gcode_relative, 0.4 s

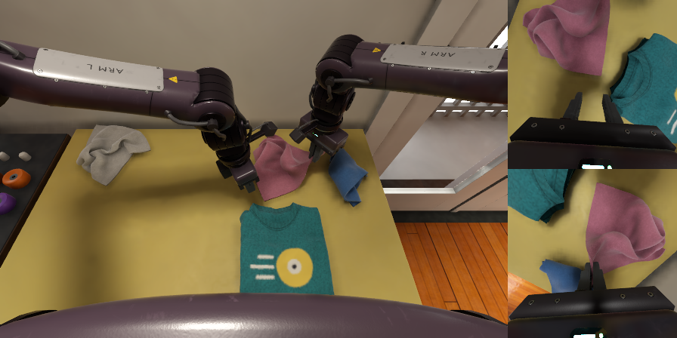R 525 -167 885, 1 -3 -100, 76 66 -1, 3. L 443 17 890, 7 -17 -98, -91 -41 0, 37. Base. Head 0 56. Camera 128 -1 1418, 55 0 -83, 0 -100 0

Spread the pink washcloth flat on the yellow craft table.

T1 G91 G1 X-1.7 Y-5.8 Z1.5 A1.3 B0.1 C-5.4 S0.0
T2 G91 G1 X2.9 Y-15.4 Z-3.3 A-1.0 B-0.5 C-0.1 S37.5
